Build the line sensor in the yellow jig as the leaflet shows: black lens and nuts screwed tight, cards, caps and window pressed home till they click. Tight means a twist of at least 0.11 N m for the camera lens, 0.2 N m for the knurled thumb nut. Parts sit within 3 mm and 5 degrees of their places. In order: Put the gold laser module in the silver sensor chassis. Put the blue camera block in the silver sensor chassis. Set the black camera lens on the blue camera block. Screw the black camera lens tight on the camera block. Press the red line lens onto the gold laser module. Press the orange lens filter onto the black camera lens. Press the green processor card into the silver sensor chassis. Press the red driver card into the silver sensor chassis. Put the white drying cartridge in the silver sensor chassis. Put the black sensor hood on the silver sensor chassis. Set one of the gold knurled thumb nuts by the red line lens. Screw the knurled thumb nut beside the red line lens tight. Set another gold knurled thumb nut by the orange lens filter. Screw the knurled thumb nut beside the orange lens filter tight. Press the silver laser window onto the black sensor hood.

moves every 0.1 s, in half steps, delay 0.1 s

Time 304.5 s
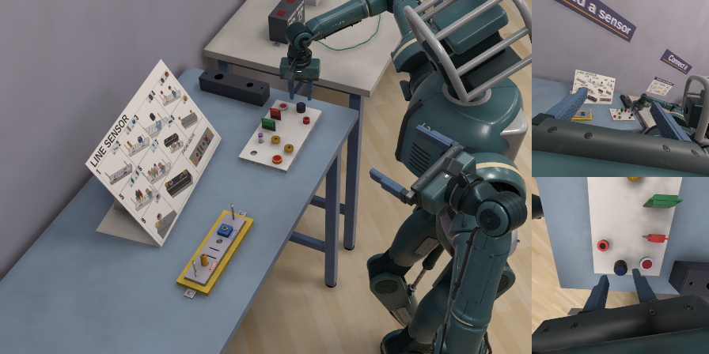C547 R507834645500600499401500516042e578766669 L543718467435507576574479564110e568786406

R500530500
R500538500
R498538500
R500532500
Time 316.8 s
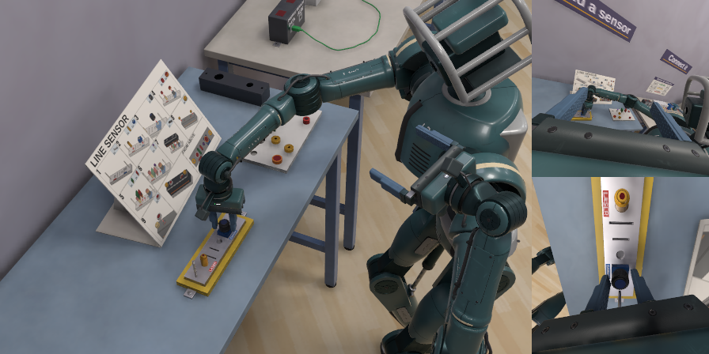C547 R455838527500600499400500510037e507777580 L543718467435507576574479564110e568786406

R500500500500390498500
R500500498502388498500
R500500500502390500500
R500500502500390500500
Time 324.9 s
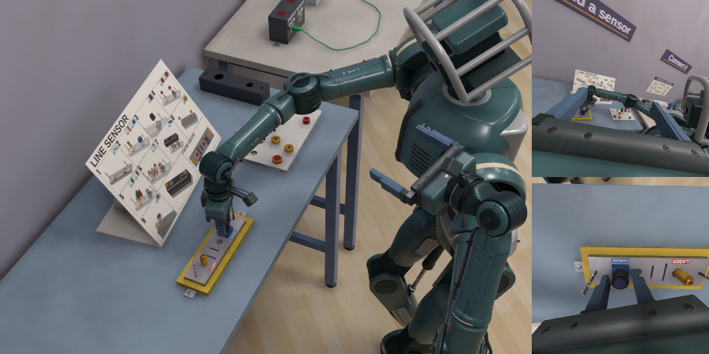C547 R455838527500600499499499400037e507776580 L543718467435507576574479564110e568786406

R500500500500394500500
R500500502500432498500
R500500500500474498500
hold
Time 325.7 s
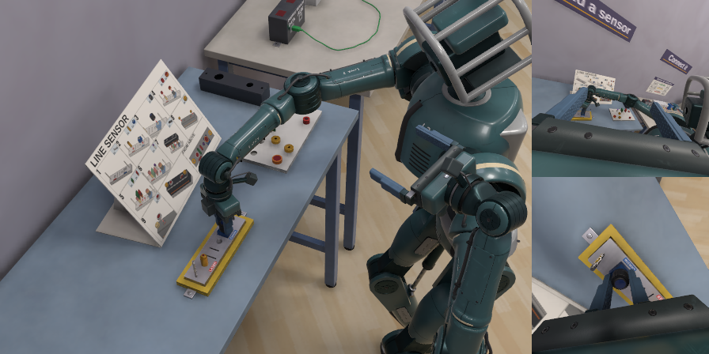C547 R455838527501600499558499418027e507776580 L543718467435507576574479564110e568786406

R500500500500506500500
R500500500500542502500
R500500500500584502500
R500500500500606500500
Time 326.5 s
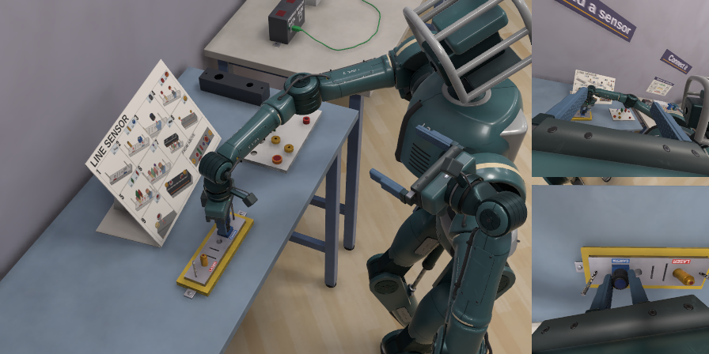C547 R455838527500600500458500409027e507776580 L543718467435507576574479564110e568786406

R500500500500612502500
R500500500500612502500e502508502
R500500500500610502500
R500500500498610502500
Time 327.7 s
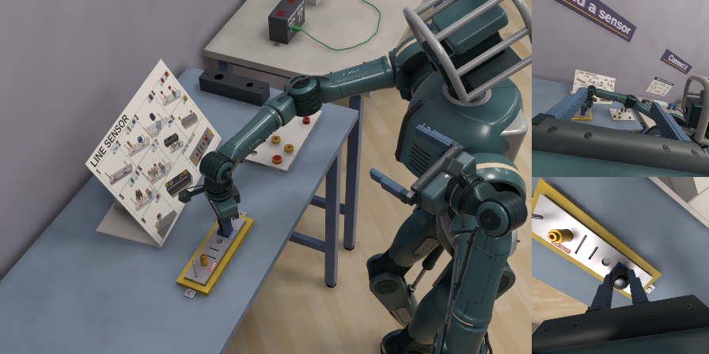C547 R455838527500600499468501595027e507778581 L543718467435507576574479564110e568786406

R500502500500610502500
R500500500500610502500
R500500502500612500500
R500500500500612500500
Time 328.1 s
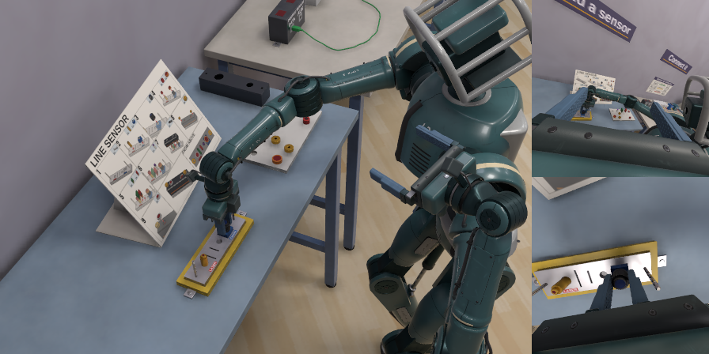C547 R455838527500600499558501582027e508779581 L543718467435507576574479564110e568786406

R500500500500610500500
R500500500500610500500
R500500500500612502500
R500500500500610502500
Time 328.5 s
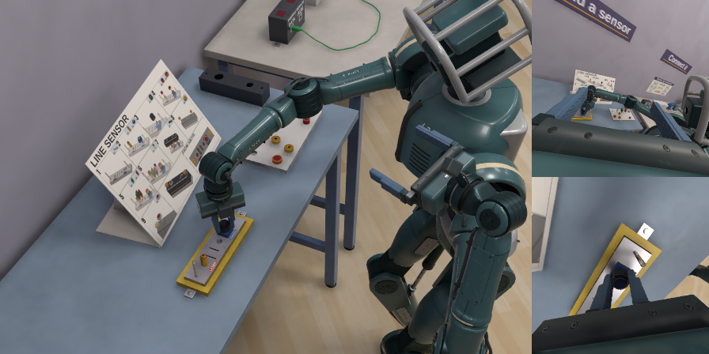C547 R455838527500600500599500512027e508780580 L543718467436507576574479564110e568786406

R500500500498604500500
R500500500500570500500
hold
R500500500500504500500
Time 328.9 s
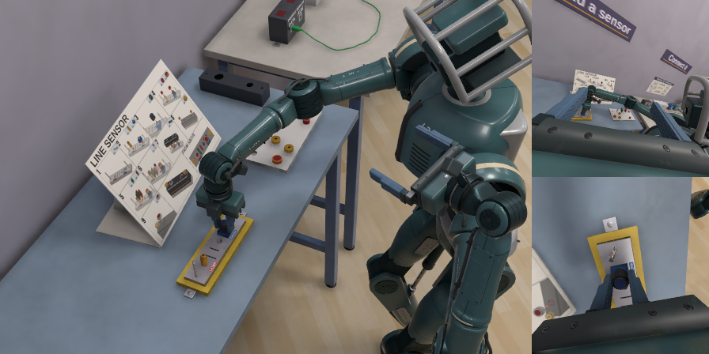C547 R455839527500600500589500454027e508780580 L543718467436507576574479564110e568786406

hold
R500500500500500500510
hold
hold
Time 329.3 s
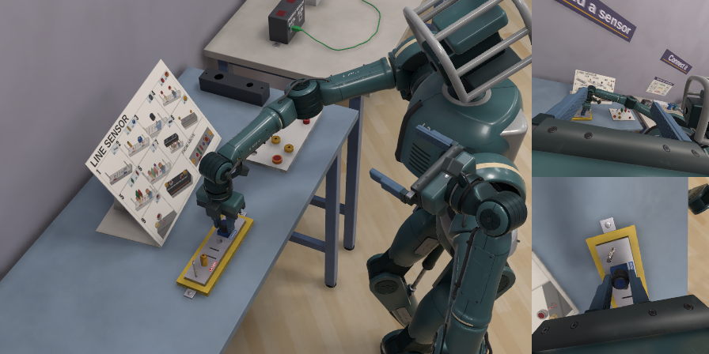C547 R455839527500600500588500452033e508780580 L543718467435507576574479564110e568786406

hold
R500500500500496500500
R500500500500458500500
R500500500500416500500
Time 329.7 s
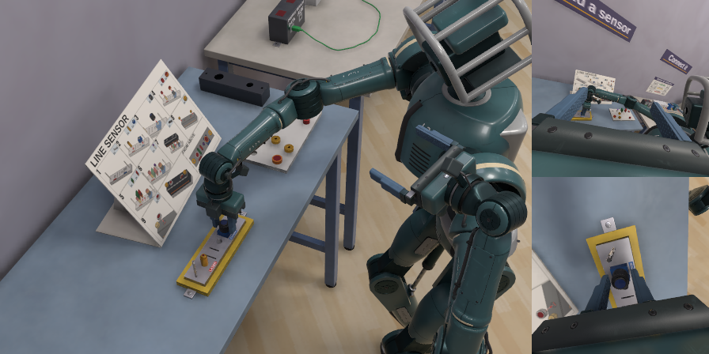C547 R455839527500600500593500464037e508780580 L543718467435507576574479564110e568786406

R500500502500394498500
R500500500500390498500
R500500498500390500500
R500500500500390500500
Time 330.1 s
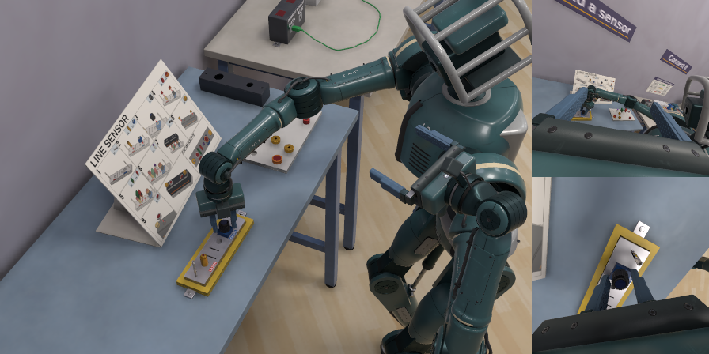C547 R455839527500600499594500533037e508780580 L543718467435507576574479564110e568786406

R500500502500390498500
R500500500500388498500
R500500498500388500500
R500500500500390500500
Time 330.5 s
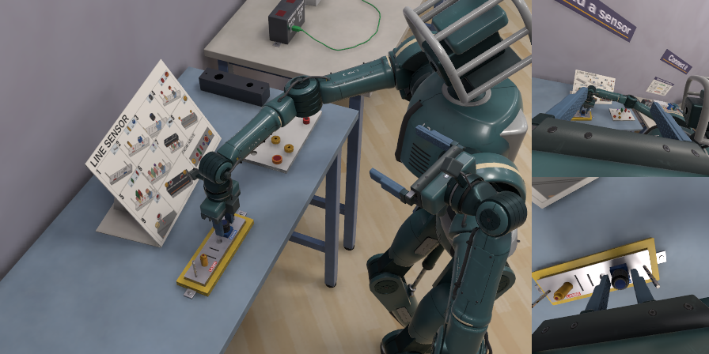C547 R455839527500600499529501596037e507779580 L543718467435507576574479564110e568786406

R500500502502390500500
R500500500502390500500
R500500500500390498500
R500500500500388498500
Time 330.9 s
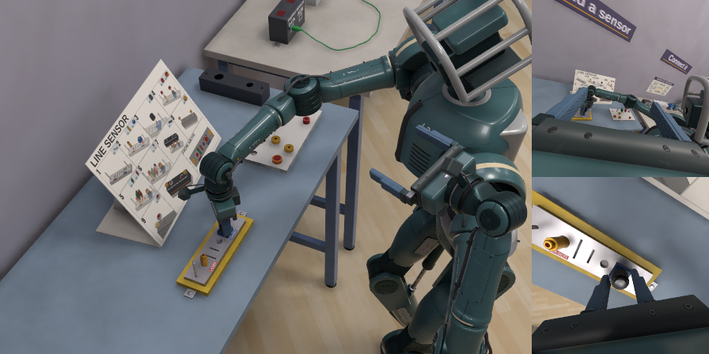C547 R455839527500600500449500586037e507778581 L543718467435507576574479564110e568786406

R500500500500388498500
R500500500500390498500
R500500500500390500500
R500500500500390500500
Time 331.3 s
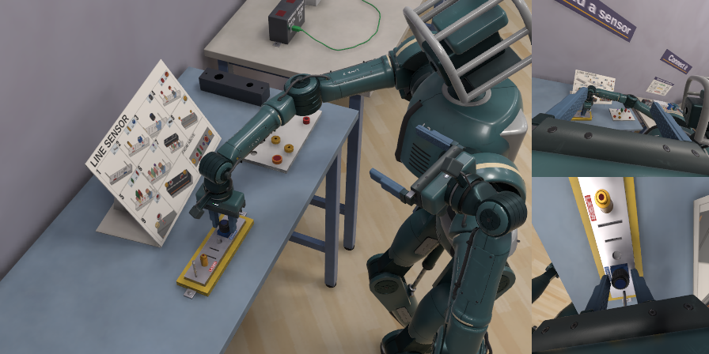C547 R455839527500600500405501531037e507777580 L543718467435507576574479564110e568786406

R498500500500390498500
R500500498500390498500
R500500500500390500500
R500498502500390500500
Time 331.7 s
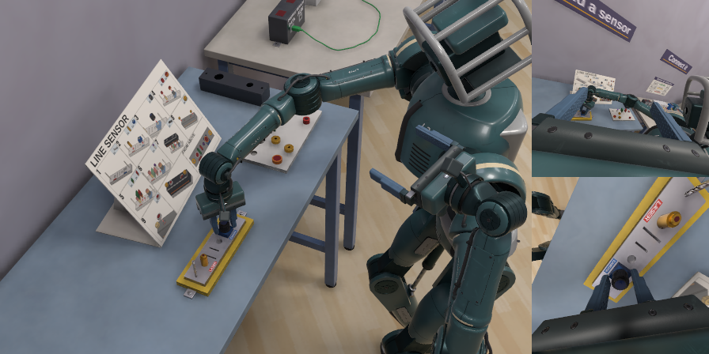C547 R455839527500600499413500450037e507777580 L543718467435507576574479564110e568786406

R500498500502388498500
R500500500502388498500
R500502500500390498500
R500500500500390498500
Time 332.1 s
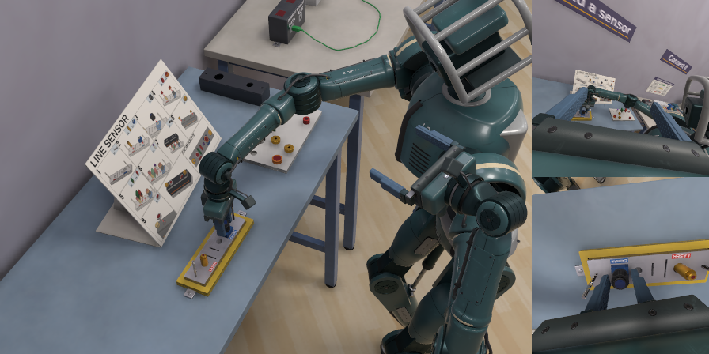C547 R455839527500600500479500402037e507776580 L543718467435507576574479564110e568786406

R500500500500390500500
R500500500500394500500
R500500502500430500500
R500500500500474500500
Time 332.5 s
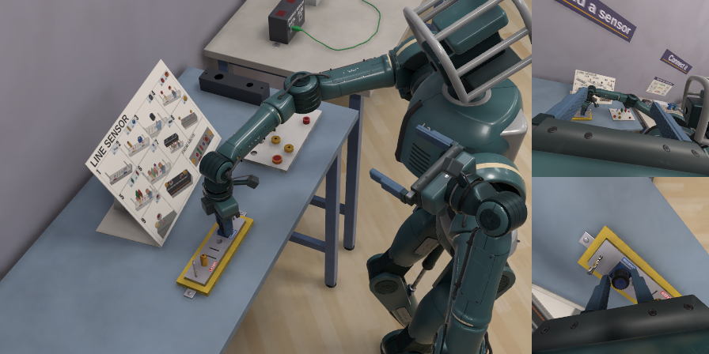C547 R455838527500600499553499415037e507776581 L543718467435507576574479564110e568786406

hold
R500500498500500500463
hold
hold
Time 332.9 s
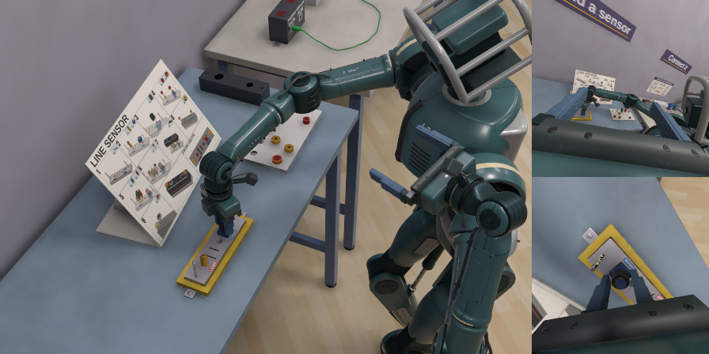C547 R455838527500600499558499418031e507776581 L543718467435507576574479564110e568786406

hold
R500500500500506500500
R500500500500542500500
R500500500500584500500
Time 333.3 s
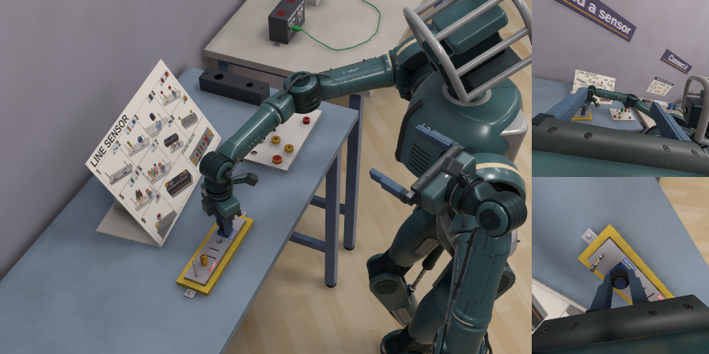C547 R455838527500600499546499411027e507776581 L543718467435507576574479564110e568786406

R500500500500606500500
R500500500500610500500e504510501
R500500500500610502500
R500500500500610502500
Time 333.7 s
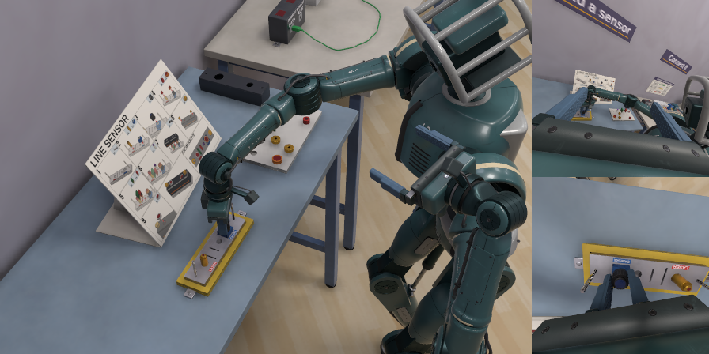C547 R455838527500600500468500405027e507777580 L543718467435507576574479564110e568786406

R500502500498610502500
R500502500498608502500
R500500500500586500500
R500502500500558500500
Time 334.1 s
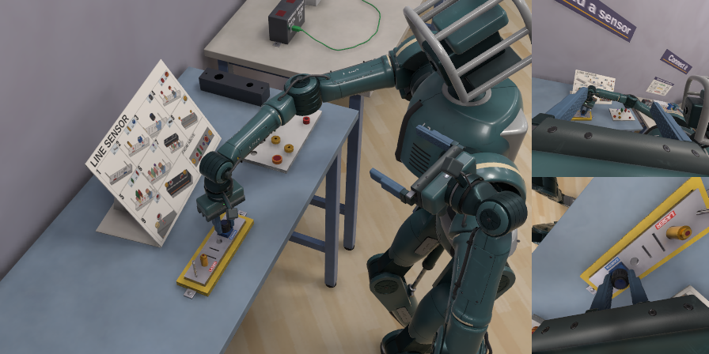C547 R455838527500600499415500447027e507778581 L543718467435507576574479564110e568786406

R500502500500544500500
R500500500500540502500
R500500500500528502500
hold
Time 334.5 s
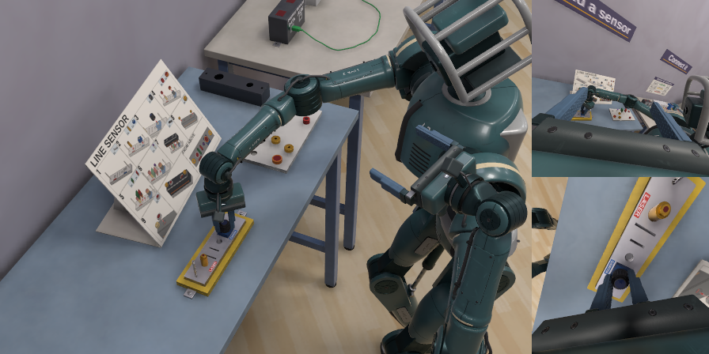C547 R455838527500600500402500478027e507778581 L543718467435507576574479564110e568786406

R500500500500502500500
hold
R500500500500502500500
R500500500500508500500
R500500500500514500500
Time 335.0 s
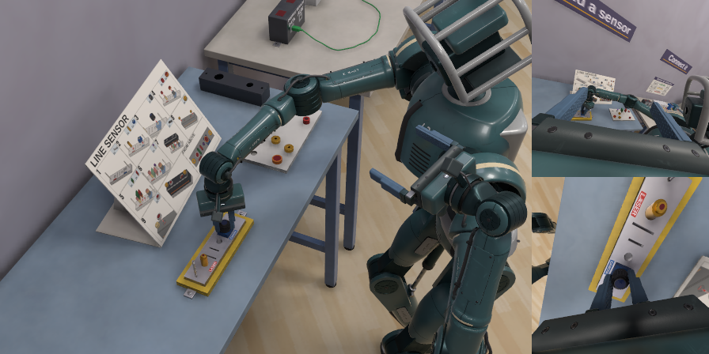C547 R455838527500600499402500480027e507778581 L543718467436507576574479564110e568786406

R500500500500512500500
hold
hold
R498500500500504500510
R498500500500504500509
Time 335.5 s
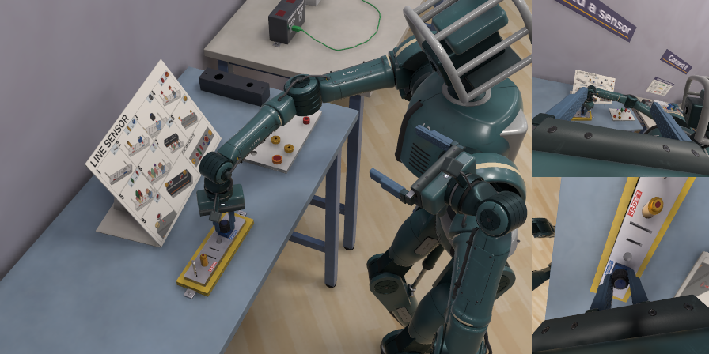C547 R455839527500600499401500485027e507778581 L543718467435507576574479564110e568786406

hold
R500500500
hold
R500486500
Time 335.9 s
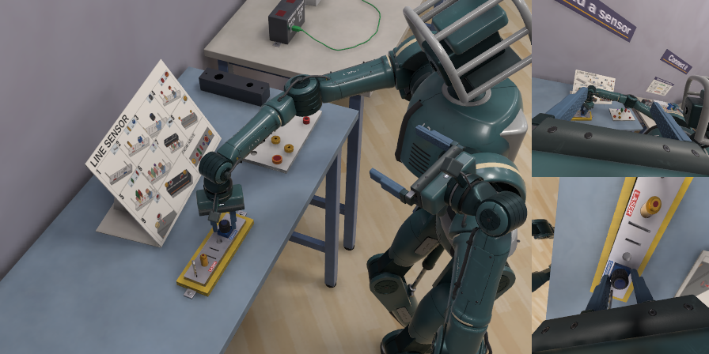C547 R455839527500600499401500486036e507778580 L543718467435507576574479564110e568786406

R500468500
R500450500498508502500
R502440502495516503500
R506436511495526505500
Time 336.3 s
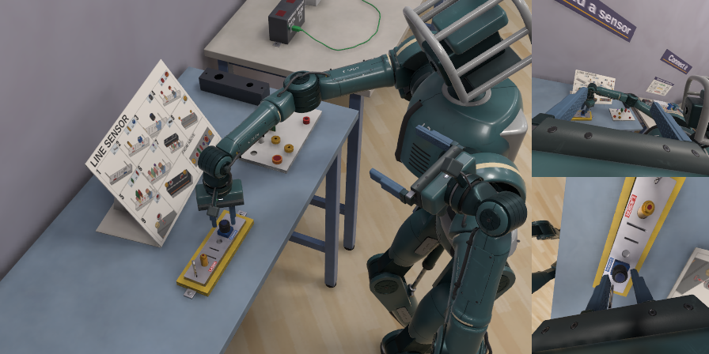C547 R455832527500600499401500488036e507775582 L543718467435507576574479564110e568786406

R512438524493532507500
R524456540491534507500
R536476556491536505500
R543494572491536505500
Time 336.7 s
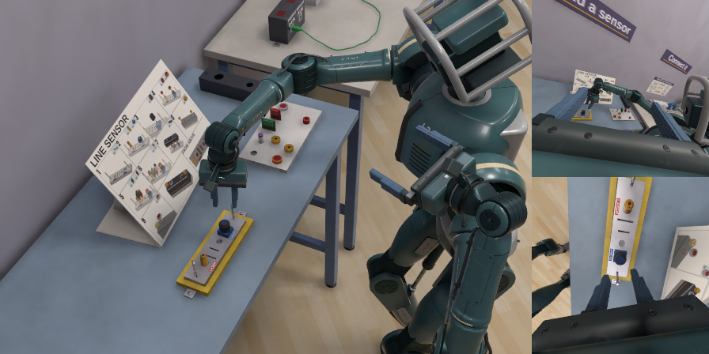C547 R459819534493600494401494514036e506770601 L543718467436507576574479564110e568786406

R548504580491534507500
R551510585491534507500
R553512587491536505500
R553514587491536505500
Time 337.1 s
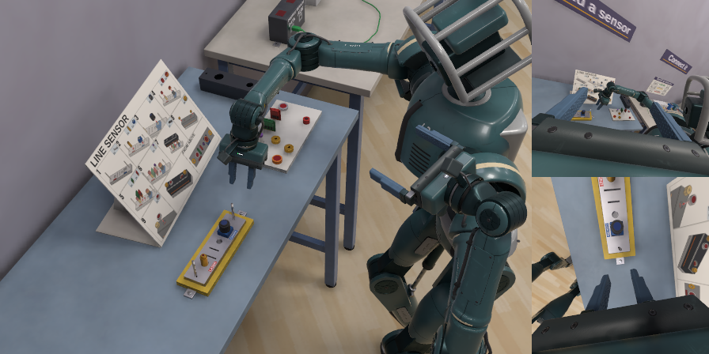C547 R468819549486599491408491537036e511772620 L543718467436507576574479564110e568786406

R551512587493534505500
R551510585493534505500
R551510585491534505500
R551512587491536505500
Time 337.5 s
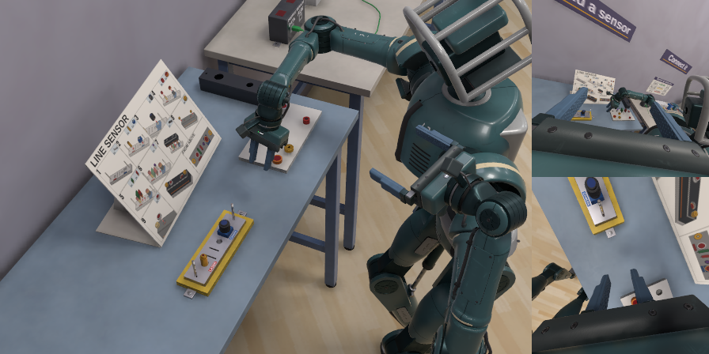C547 R481822570478597489423490563036e528774646 L543718467436507576574479564110e568786406

R551512587493536505500
R551510587493534505500
R551508587491534507500
R551510587491534507500
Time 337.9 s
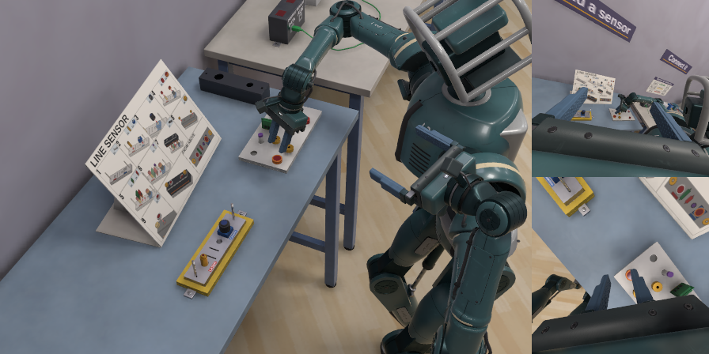C547 R490824587472595490441491580036e543774657 L543718467436507576574479564110e568786406

R551510589493536505500
R551510587493536505500
R551510587493534507500
R551510589493534507500
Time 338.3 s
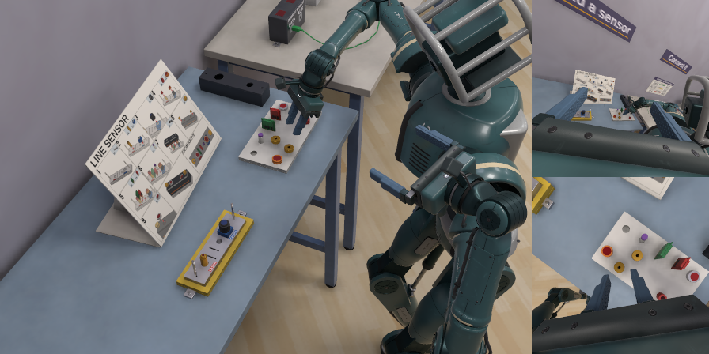C547 R503826608463593493468494594036e576766669 L543718467436507576574479564110e568786406

R551508589491534505500e622462499
R548510582493534505500
R541512573493530505500
R524518550495520503500
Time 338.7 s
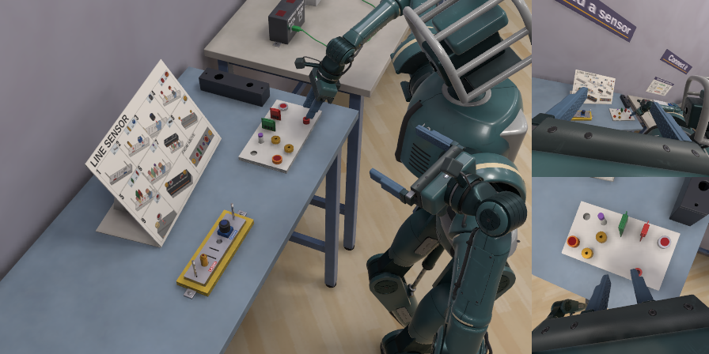C547 R514829626458591498493499600036e600758667 L543718467436507576574479564110e569786405

R504524525
R497520508500502500500
hold
hold
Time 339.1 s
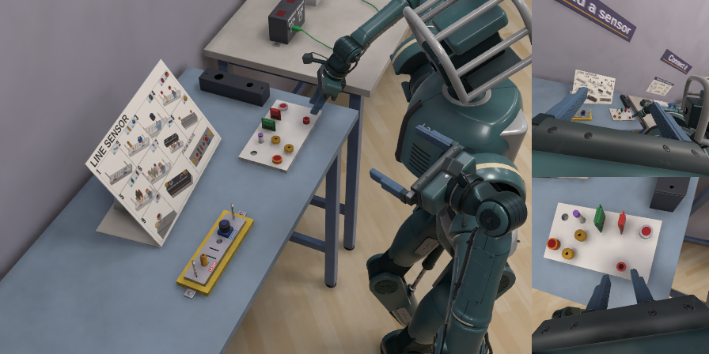C547 R515832631457590499499501600036e601757666 L543718467436507576574479564110e569786405

R500500500
R498502500
R492516501
R484530501
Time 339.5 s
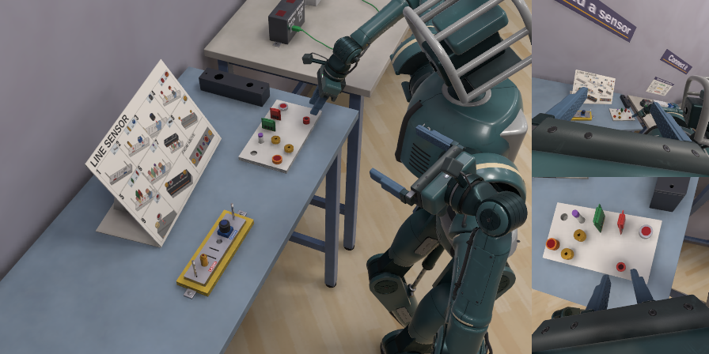C547 R515833631456590499499500600036e600758667 L543718467435507576574479564110e569786405

R480540501
R480544501
R482538499
R488526500
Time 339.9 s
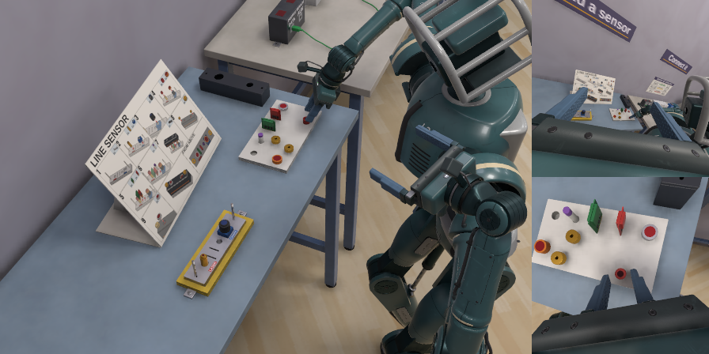C547 R511841632457590499499501600036e593760668 L543718467435507576574479564110e569786405

R494514501
hold
R500500500
R500500500500500500464
